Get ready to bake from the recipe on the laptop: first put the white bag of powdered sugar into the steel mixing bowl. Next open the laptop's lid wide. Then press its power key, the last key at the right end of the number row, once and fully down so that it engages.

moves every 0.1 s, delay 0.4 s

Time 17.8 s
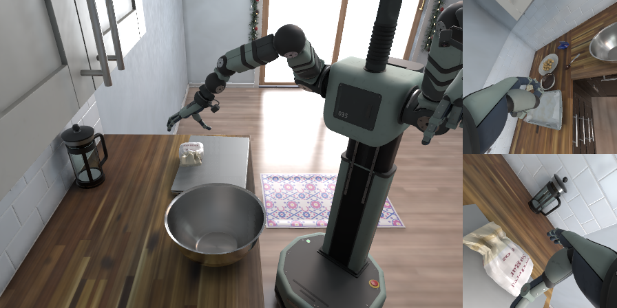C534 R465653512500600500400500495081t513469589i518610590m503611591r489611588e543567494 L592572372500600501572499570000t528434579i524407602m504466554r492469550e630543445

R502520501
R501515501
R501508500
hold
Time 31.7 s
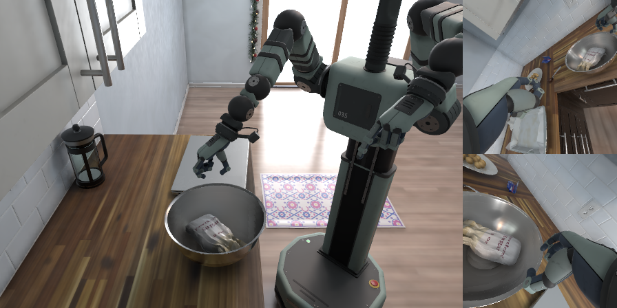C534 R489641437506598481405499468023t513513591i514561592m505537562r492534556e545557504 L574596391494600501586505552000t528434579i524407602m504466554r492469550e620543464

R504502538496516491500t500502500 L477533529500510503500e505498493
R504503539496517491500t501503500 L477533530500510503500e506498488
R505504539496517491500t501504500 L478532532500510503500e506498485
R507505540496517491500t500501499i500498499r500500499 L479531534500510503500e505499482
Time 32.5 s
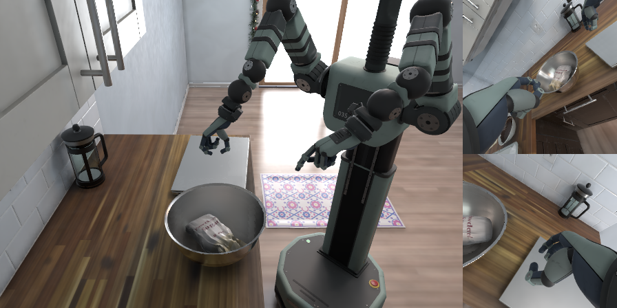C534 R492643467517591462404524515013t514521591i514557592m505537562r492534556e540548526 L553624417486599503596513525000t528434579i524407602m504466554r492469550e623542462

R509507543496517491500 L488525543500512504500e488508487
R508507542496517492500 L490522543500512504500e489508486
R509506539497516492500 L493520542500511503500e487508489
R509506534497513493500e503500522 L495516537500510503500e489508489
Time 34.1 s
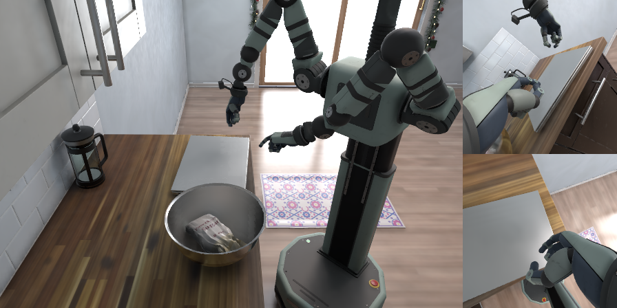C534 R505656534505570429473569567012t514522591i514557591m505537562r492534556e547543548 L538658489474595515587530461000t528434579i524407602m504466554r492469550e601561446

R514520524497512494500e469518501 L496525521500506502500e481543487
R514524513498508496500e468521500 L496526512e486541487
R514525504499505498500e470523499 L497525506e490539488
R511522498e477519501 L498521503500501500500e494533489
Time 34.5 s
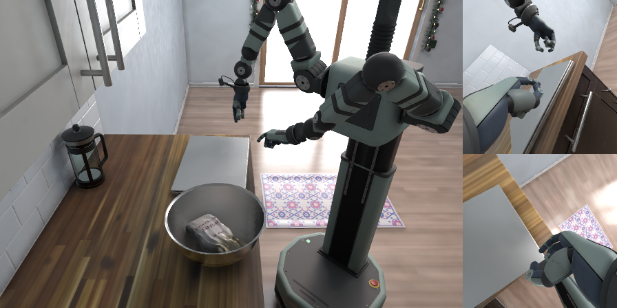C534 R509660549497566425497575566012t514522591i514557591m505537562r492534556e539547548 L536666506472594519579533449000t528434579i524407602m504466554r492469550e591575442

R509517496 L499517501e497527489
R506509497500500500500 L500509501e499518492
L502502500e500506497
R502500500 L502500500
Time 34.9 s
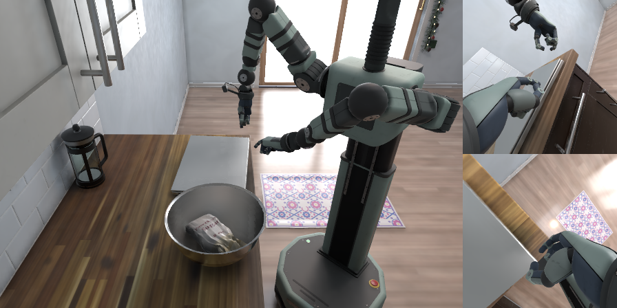C534 R513670552493564424505576564012t514522591i514557591m505537562r492534556e527555549 L534676509472594520577534446000t528434579i524407602m504466554r492469550e586591437

hold
hold
hold
R501499499
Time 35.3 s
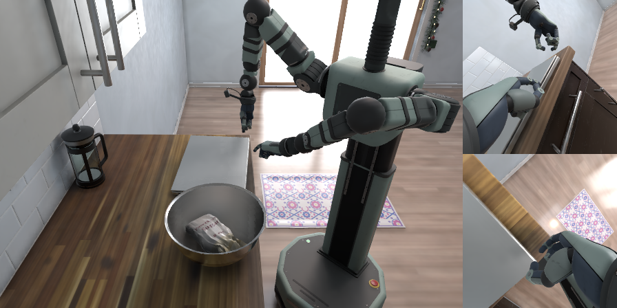C534 R515673552493564424505576564012t514522591i514557591m505537562r492534556e525557550 L534679509472594520577534446000t528434579i524407602m504466554r492469550e586596435

R501499498 L502498499
hold
L502499500
R502499500
hold
R502500500 L499502501
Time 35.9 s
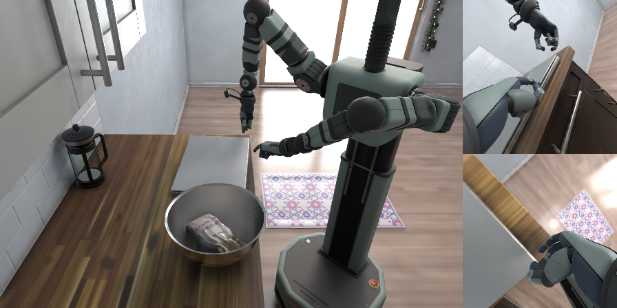C534 R515673551493565424505576564012t514522591i514557591m505537562r492534556e525557549 L534679509472594520577534446000t528434579i524407602m504466554r492469550e586596435

R502502498 L495506502e497509502
R502504497 L492508503e497515500
R502505497 L490506503e498517498
R501506498 L491503503e498513500
R501506498 L493502502
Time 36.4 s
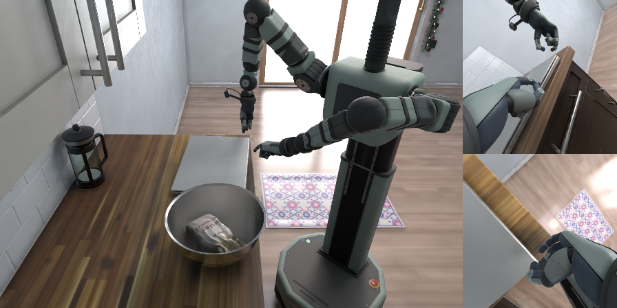C534 R515673551493565424505576564012t514522591i514557591m505537562r492534556e525557549 L533679509472594520577534446000t528434579i524407602m504466554r492469550e586597436

R502505498 L496501502
R502504498 L498500501
R501503498 L499500499500499498500
R500502497 L500501497500499495500i499496499
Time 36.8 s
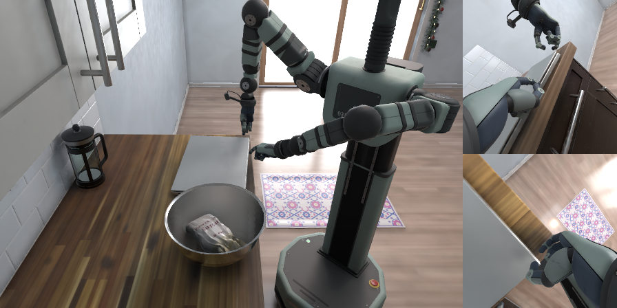C534 R515676550494564424505576564012t514522591i514557591m505537562r492534556e523559550 L529682511472594520577534446000t528434579i524408602m504466554r492469550e585602436

R500501497 L501502496499499491500
R501500496 L502504495498499489500i498497499
R500500496 L502506495498499488500i498498499
R500500495 L501508495498500488500i497500500
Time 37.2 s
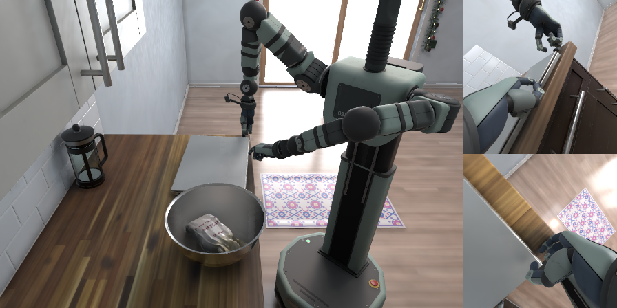C534 R515678549494564424505576564012t514522591i514557591m505537562r492534556e521561550 L529682511474594520578533446000t528434579i525410603m504466554r492469550e585602436

R499500496 L500508496498499490500i496503501
R499500496 L500508497497499494500i495506503
R499500497 Li494508504
Ri500499501 Li494509504
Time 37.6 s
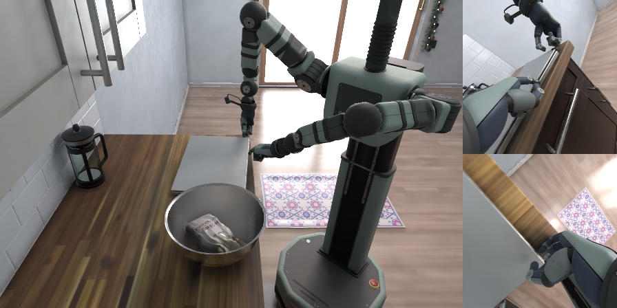C534 R515678547493565424505576564012t514522591i514557591m505537562r492534556e521561549 L530683510487597520581522446000t528434579i527402599m504466554r492469550e585599437

Li493509504
Li493510505
Li493512505
R499500496 L499509498i492513505
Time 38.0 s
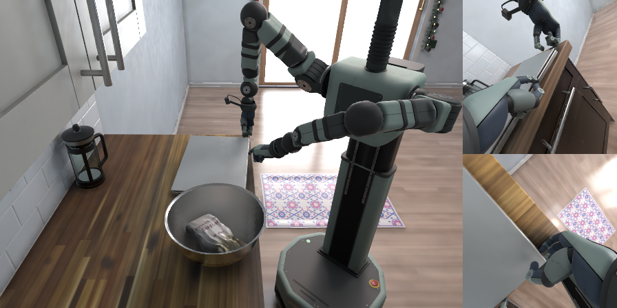C534 R515678546493565424505576565013t514522591i514558591m505537562r492534556e521561548 L530683509491597521582519445000t528434579i528400598m504466554r492469550e585599437

R499499495i500498501
R499498494 Li492514505
R499498494 Li492516505
R499498494
R499497495 Li493517505
R499497495i501495499 L500511495i493517505
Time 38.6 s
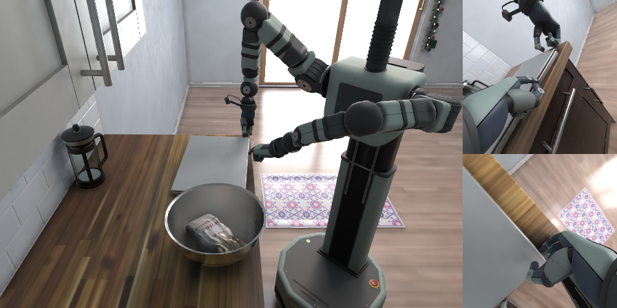C534 R515677546493565424505576565013t514522590i514558592m505537562r492534556e522560547 L530682510490597521581520445000t528434579i526402599m504466554r492469550e585599437

R500497495i501494498 Li493517506
R500497495i501492498 L500512495i493518506
R500497495i501491497 L500513495
R500497495
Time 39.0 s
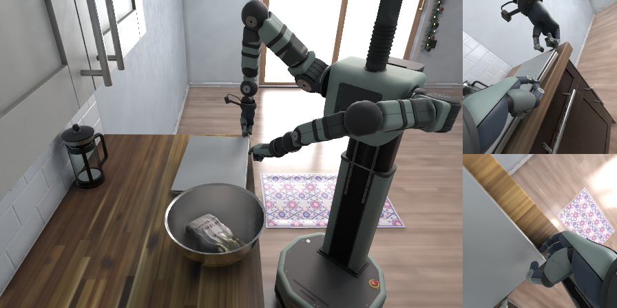C534 R515677546493565424505576565014t514522590i514561593m505537562r492534556e522559547 L530682510490597521581520445000t528434579i525403600m504466554r492469550e585599437

R500496496 Li492519505
R500495496i502490496
R500494496i502488495 Li492520506
R499492497i502486494 Li492521505
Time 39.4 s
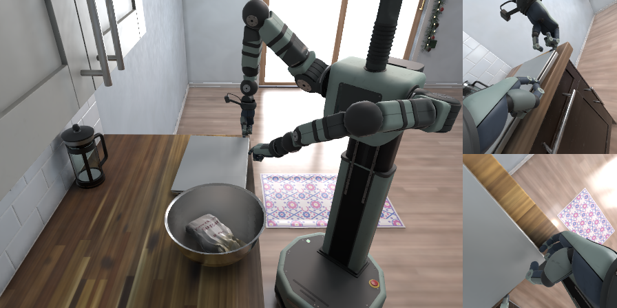C534 R515676546493565424505576565014t514522590i513561593m505537562r492534556e523559546 L530682510490597522581521446000t528434579i525403600m504466554r492469550e585600436

R499489497i502485493 Li492522505
R498487497i503485493
R498486497i503485492 L501514494i492523505
R497486496
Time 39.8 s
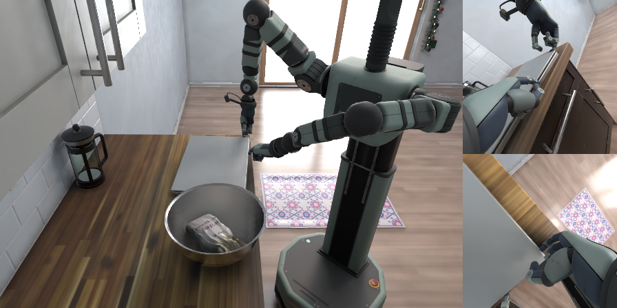C534 R515675545493565424505576565015t514522591i514563594m505537562r492534556e524557546 L530682510489597522581521446000t528434579i525404601m504466554r492469550e585600436

R497486496i502486493 Li493523505
R496486496 Li493524505
R496488496
R497491499 Li493525505
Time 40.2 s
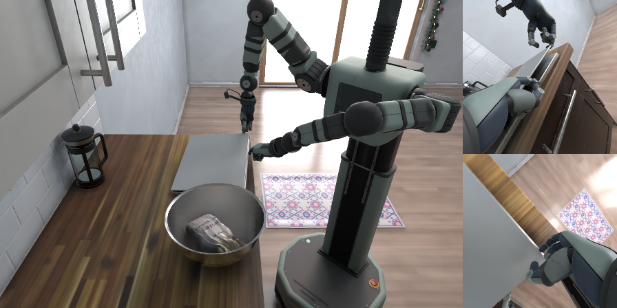C534 R515670546493565424506576565013t514522591i514559592m505537562r492534556e528554544 L530682511489597522581522446000t528434579i524405601m504466554r492469550e585600436

R499496505e500500500
R500500508500503500500i502488494e493505498 L500506495i493526505
R500503509500509500500i502490494e491507497 L499492499
R501504507500510500500i499502501 L499486501i493527505
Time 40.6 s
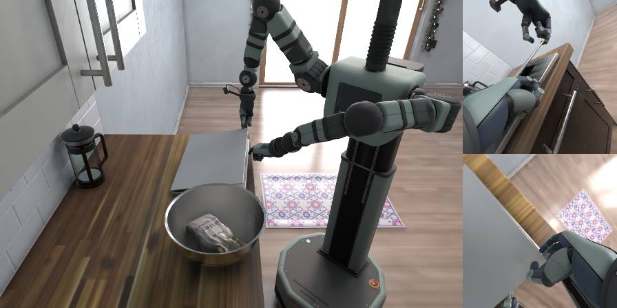C534 R514666546493565424506576564012t514522590i514557591m505537562r492534556e532551543 L530682511489597522581522446000t528434579i524405601m504466554r492469550e585600436

Ri498509505 L502491501i496520503
Ri498510505 Li504487498
Li505481497
Li505482497
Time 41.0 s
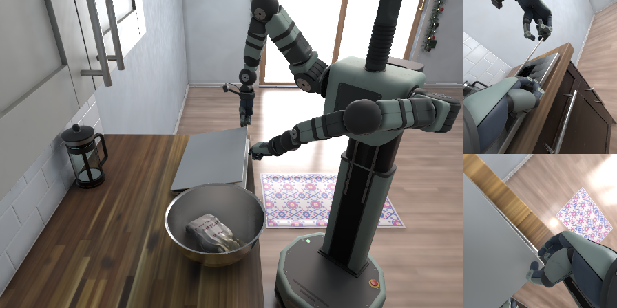C534 R513667549488564424511577563006t514522591i516546586m505537562r492534556e529553542 L529680510492598519582518445000t528434579i519422605m504466554r492469550e585596438

Li503490498
Li502494498
hold
R502500500
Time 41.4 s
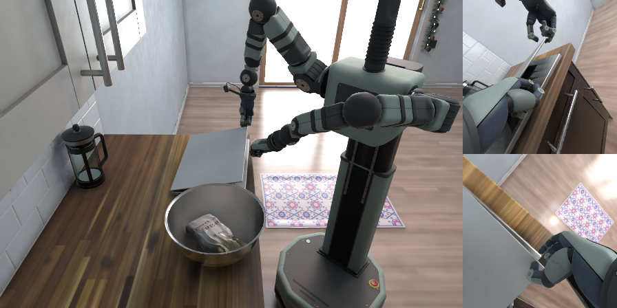C534 R513667549486564425512577563011t514522590i514556591m505537562r492534556e529553543 L529678510493598518582515446000t528434579i522416604m504466554r492469550e585594439

hold
hold
hold
Rt503501501i500503502m500500501
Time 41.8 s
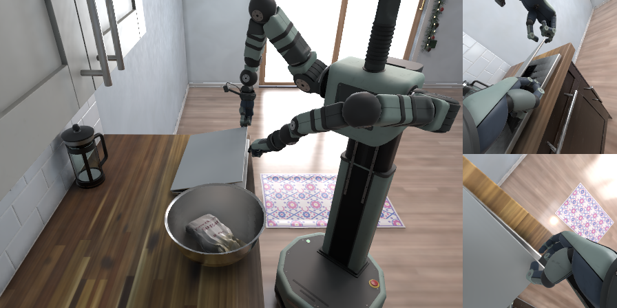C534 R513667549486564425512577563012t514522590i514556591m505537562r492534556e529553543 L529678511494598518583515446000t528434579i524408602m504466554r492469550e585594439

Rt521512502i498518507m500502514r500499505
Rt536527496i502542504m498523537r499505526
Rt538542484i503551494m498566537r496539544
Rt520549474i506544484m499583513r494583524
Rt498543473i508524485m501570486r495577503
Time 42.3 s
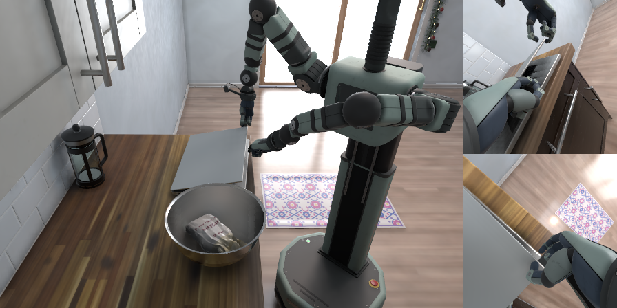C534 R513667549486564425512577563012t516523591i514558593m505537563r492534556e529553543 L529678511494598518583515446000t528434579i524408602m504466554r492469550e585594439

Rt490526483i506509492
Rt494509493i503500500
Rt498501500i500486509m500494504r501500500
Rt501497502i498467511m500472513r502484508
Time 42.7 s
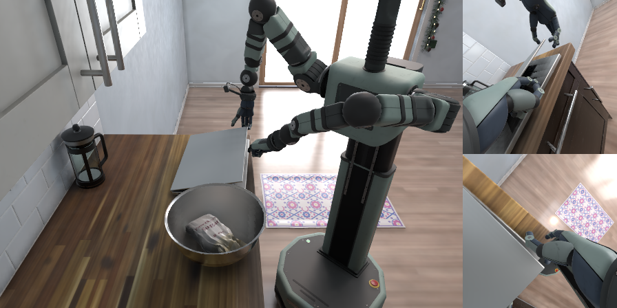C534 R513667549486564425512577563029t560569574i518614587m503607602r486590601e529553543 L529678511494598518583515446000t528434579i524408602m504466554r492469550e585594439

Rt502497503i498458504m500453510r503465508
Rt503496503i498466496m500457500r502458500
Ri499482495m500473495r501468493
Rt502498501i500493497
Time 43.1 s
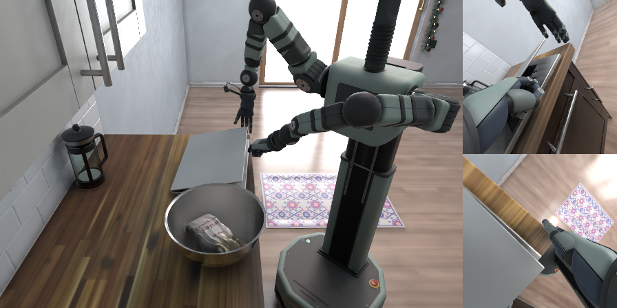C534 R513667549486564425512577563019t551585563i522610589m504623591r486614589e529553543 L529678511494598518583515446000t528434579i524408602m504466554r492469550e585594439

Rt501499501i500497499m500495497
hold
R501499497500500498500 L497500503
R501499491500500495500 L490501509e494510508
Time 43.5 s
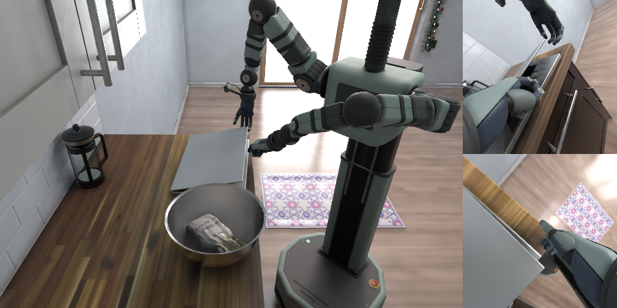C534 R513667549486564425512577563000t553581566i519570589m504575596r488569590e529553543 L529678511494598518583515446000t528434579i524408602m504466554r492469550e585594439

R500499486500500494500 L488504509e494518505
R500500484500500494500 L492510503e496520501
R501499484499500495500 L498513497e499516497
R501498484499500496500 L503514495
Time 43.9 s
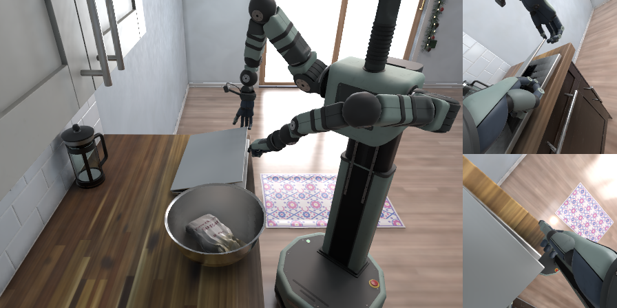C534 R513667548487565425514576563000t554581567i519568588m504571593r488566589e529553541 L528678511494598518583515446000t528434579i524408602m504466554r492469550e584596441

R500499486 L504516495i499502501
R499500488 L504517495i498503502
R497496492 L504516496i497508504
R496488497 Li495512506
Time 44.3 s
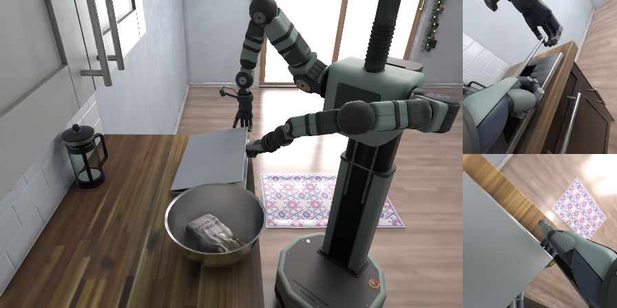C534 R513667541493565424520575563000t554581567i519568588m504571593r488566589e529553536 L525681513493598519582517446000t528434579i526405601m504466554r492469549e583602440

R494480500 L503513499i494515507
R491473501500500501500 L503512499i494517508
R487466502501500503500i500495498 L504512499i493519508
R483462503501500506500i500494498e529486487 Li493520508
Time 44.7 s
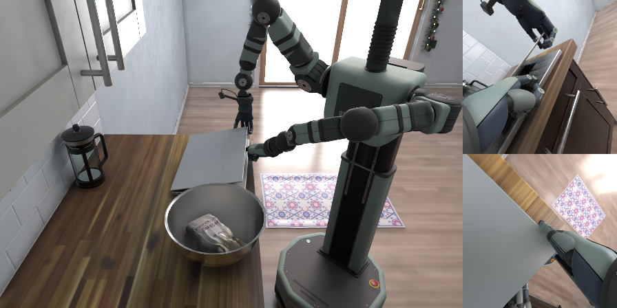C534 R513665537494565424521575563000t554581567i519568588m504571593r488566589e532552533 L526683511490597521582520446000t528434579i528396596m504466554r492469549e584604438

R479461503501500509500i500493497e524492478 L504513498i493522509
R476462503502500511500i500493497e520496477 L504513497i494521509
R473464503502501514500i501492497e518497481 Li495523509
R470466503502501516500i501492497e514499484 L504513497i494526509
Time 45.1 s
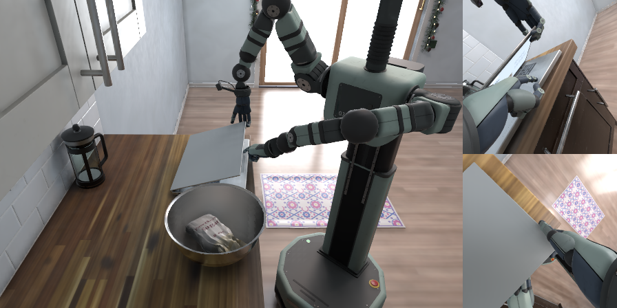C534 R509654537492565424519576562000t554581567i519572589m504571593r488566589e542546531 L526683512489597522582521447000t528434579i527397596m504466554r492469549e584604437

R467469504502502518500i501492497e511499490 Li494528509
R464472504501502518500e508499496 Li494529509
R463475504501502517500i501493498e503499501
R460478504501502516500 Li494530509
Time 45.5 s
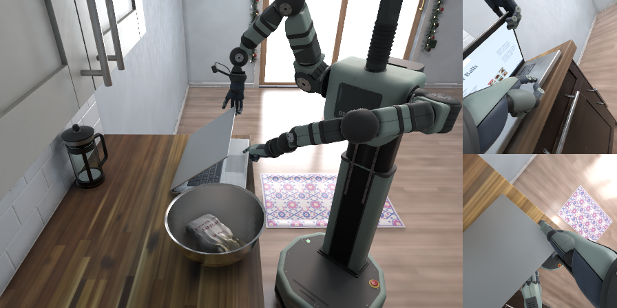C534 R500640538480563425508577563000t554581567i519570588m504571593r488566589e549545523 L526683512489597522582521447000t528434579i526397597m504466554r492469549e584604437

R458481503501502515500i502494498 Li495531509
R457485503501502515500 Li495532509
R456489503501502515500i502497499 Li495533509
R456493503501501516500i502499501 Li494534509
